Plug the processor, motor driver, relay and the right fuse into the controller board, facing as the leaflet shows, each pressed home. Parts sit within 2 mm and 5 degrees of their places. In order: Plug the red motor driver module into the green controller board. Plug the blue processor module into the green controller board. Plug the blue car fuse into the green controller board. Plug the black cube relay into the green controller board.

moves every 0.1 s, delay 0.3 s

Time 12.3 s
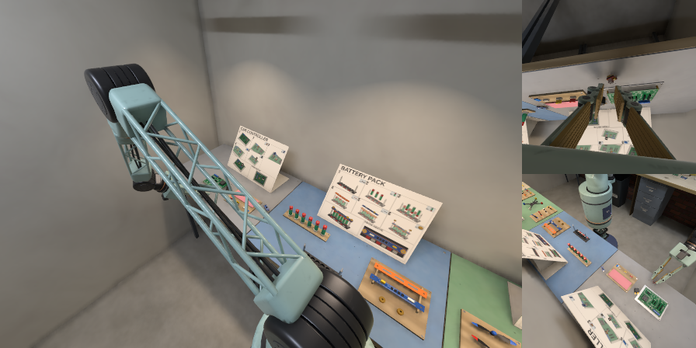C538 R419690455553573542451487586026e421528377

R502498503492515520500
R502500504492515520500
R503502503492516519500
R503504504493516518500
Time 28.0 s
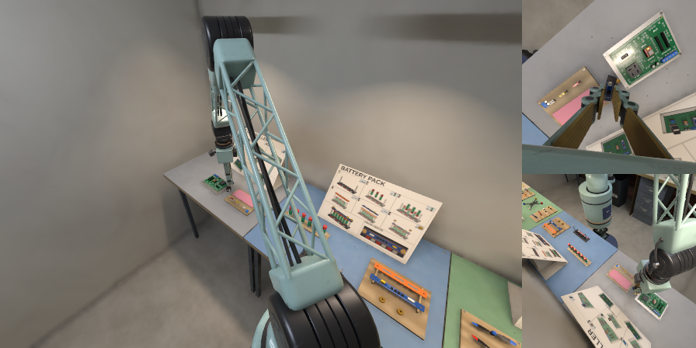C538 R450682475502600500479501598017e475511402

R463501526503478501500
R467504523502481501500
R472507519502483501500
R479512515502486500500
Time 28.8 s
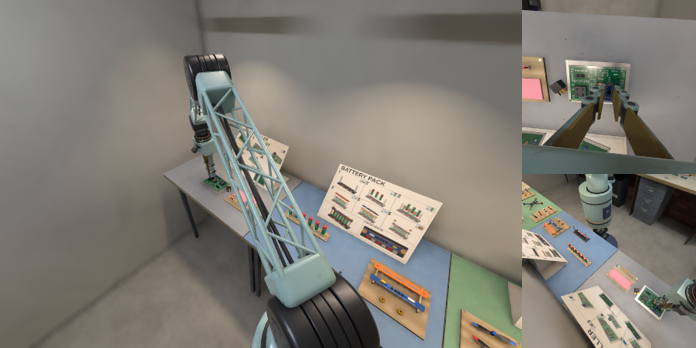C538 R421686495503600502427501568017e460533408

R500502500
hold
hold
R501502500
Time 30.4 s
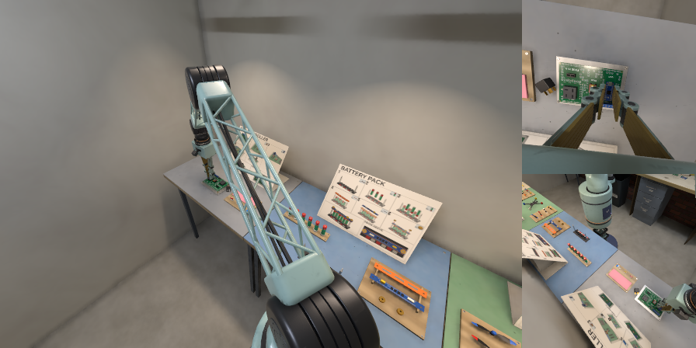C538 R420691497500600501424500565017e461537411

R500513500
hold
hold
R500506500
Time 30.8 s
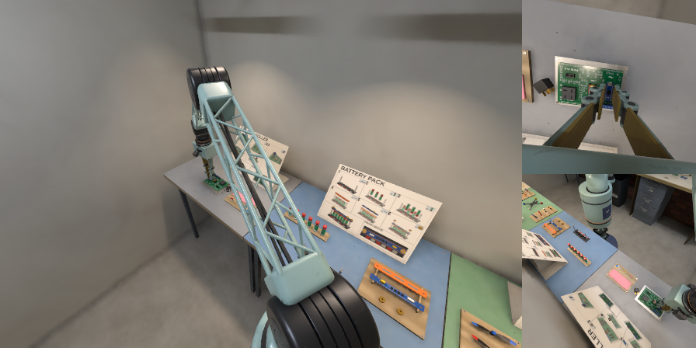C538 R420692497500600500424500565017e460538411

R500500500
R500499500
hold
hold
R500499500500500500510
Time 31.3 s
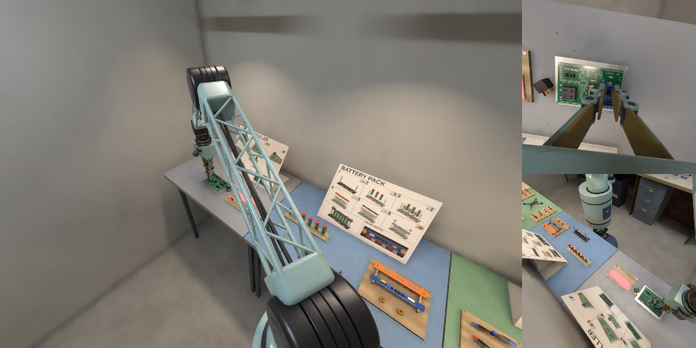C538 R420692496500600500424500565017e461537410

R500499500500500500508
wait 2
R501496499499502500500
R502489498498505502500
R504485496497510504500
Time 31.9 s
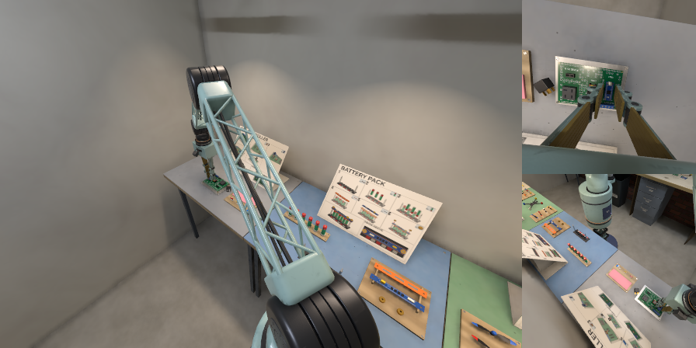C538 R420692496500600500424500565025e461537410

R507484493495516506500
R510485489492521507504
R513485486490524508500
R515486483488526509500
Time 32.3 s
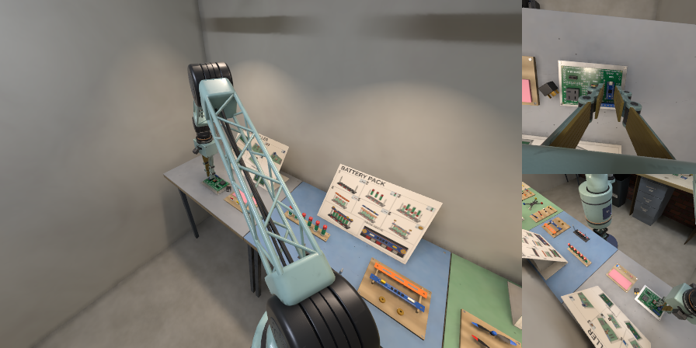C538 R421687495496600498432499574025e465532410

R517488482487527509500
R518491482486526508500
R517493481485526508500
R517496480483526508500
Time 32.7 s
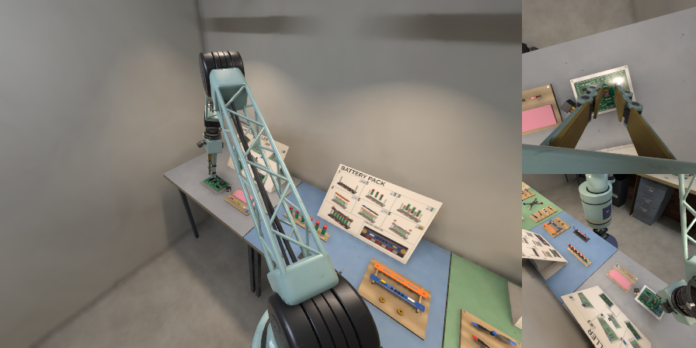C538 R427680488481598488464504593029e476525411

R518498481483526508500
R518499482483525507500
R518499481482525507500
R517500481481525507500
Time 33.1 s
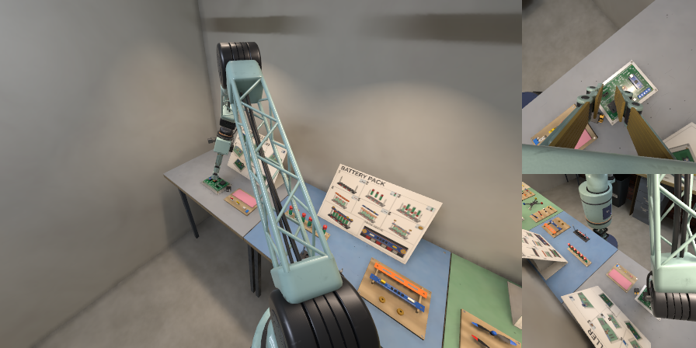C538 R434678480464591479502523597029e489522413

R517500482481525507500
R517500482481524506500
R517500482481523506500
R517500482481523506500
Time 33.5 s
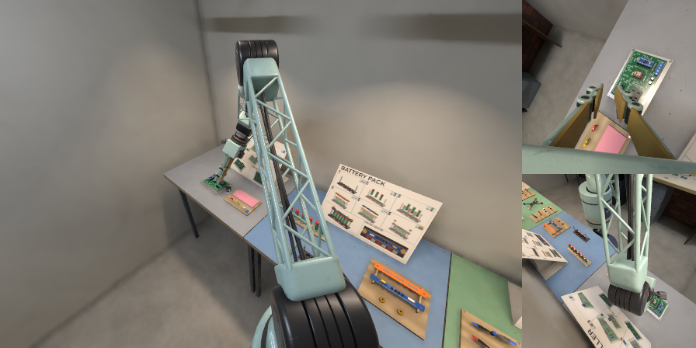C538 R442678472446581475535548581029e502521416

R517501483480523506500
R516500483480523506500
R516500483480522506500
R516499483480522506500
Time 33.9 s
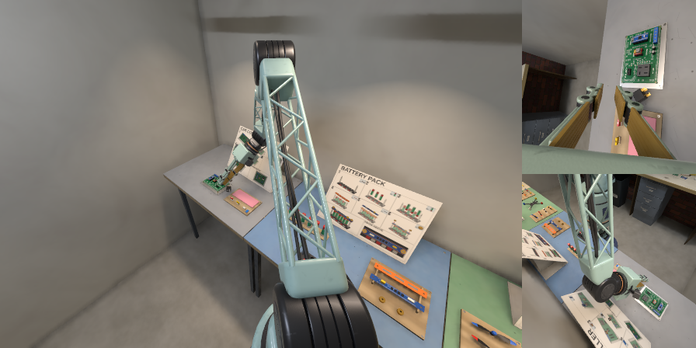C538 R449678464431569478554570547029e515522417

R516500484480522506500
R516500483480522506500
R516501483479521506500
R516501483479521506500
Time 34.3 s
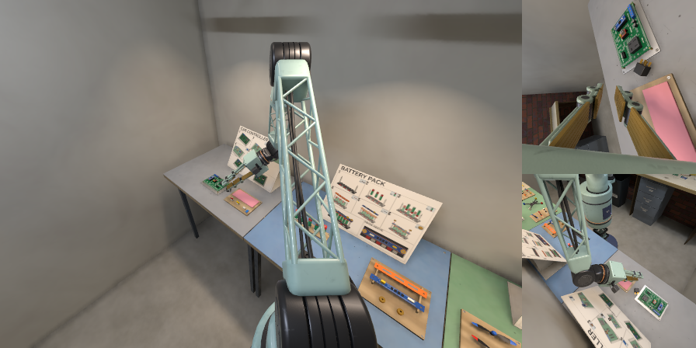C538 R456677456418556486556582504029e527523418

R516500483479521506500
R516499483480521506500
R516500484480520506500
R516501483479520506500
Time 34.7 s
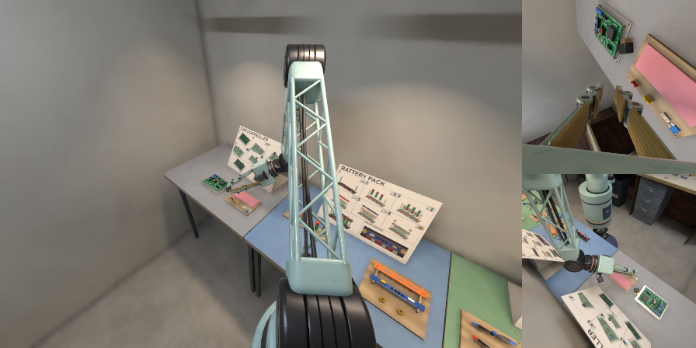C538 R464678449411546501542581460029e538524418

R517502483479521506500
R517503483479521506500
R516504483479520506500
R516506483480520506500
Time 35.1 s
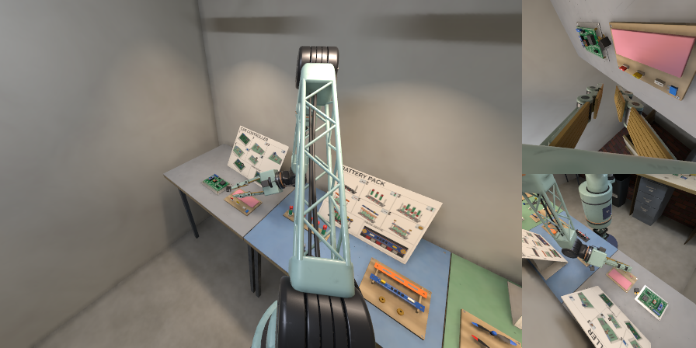C538 R471678442410541517516566426029e547526418

R516509483480521506500
R515513484479521505500
R514517485479520505500
R512517487481519504500
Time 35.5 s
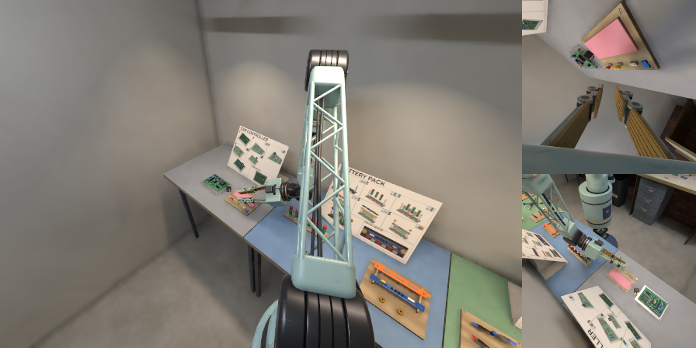C538 R478680434415540534482539410029e553529419

R511518489484517503500
R507517492488513502500
R503516497492508501500
R499511498495504500500
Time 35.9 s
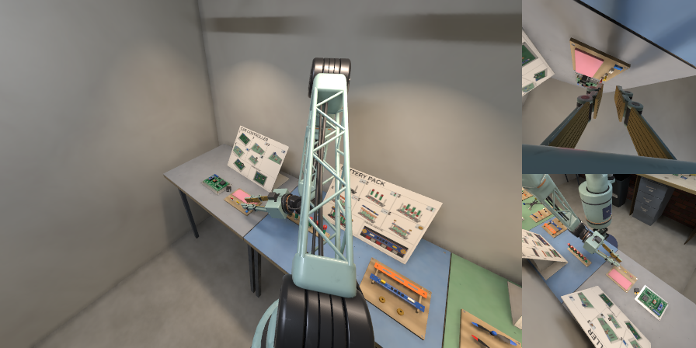C538 R485687428425546547452510413029e555535421

R499505499
hold
hold
R500504501
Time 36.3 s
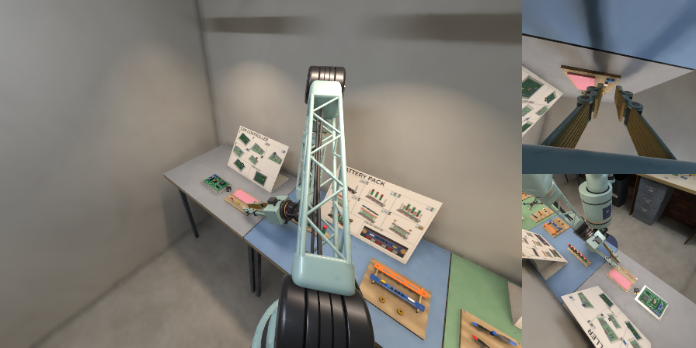C538 R486693426429550550442499419029e553540423

R499507501
R498507502500501500500
R499505501
hold
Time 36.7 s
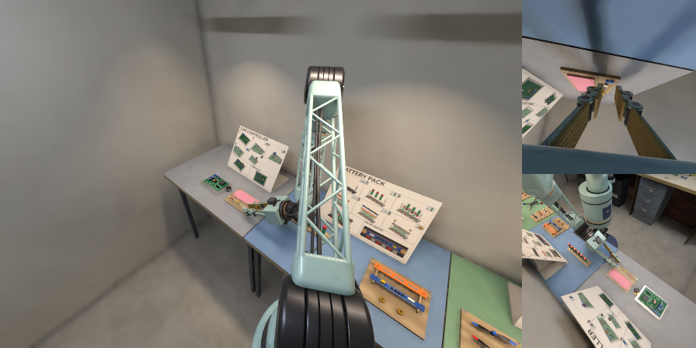C538 R486694426429550550442500418029e553541424

hold
R499500500
R499500500500500500471
hold
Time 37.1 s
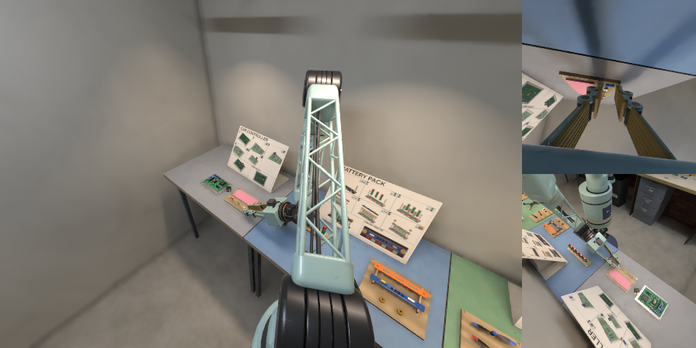C538 R485695426430550550441500419029e552543425

hold
hold
hold
hold
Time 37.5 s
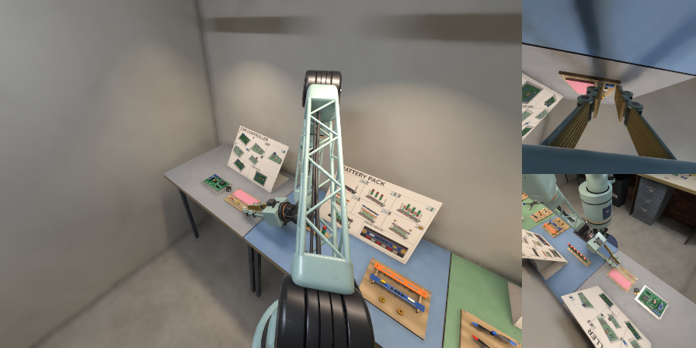C538 R485696426430550550441500419024e552543425

hold
hold
R500493500500498498500
R499486501501497496500
R496482503502494492500
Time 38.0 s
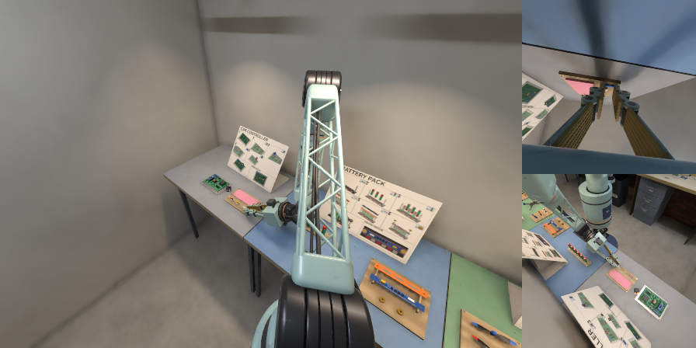C538 R485695426430550550441500419018e552543425

R492482506503490489500
R488483510504487486500
R484486513504486484500
R479490517505485483500
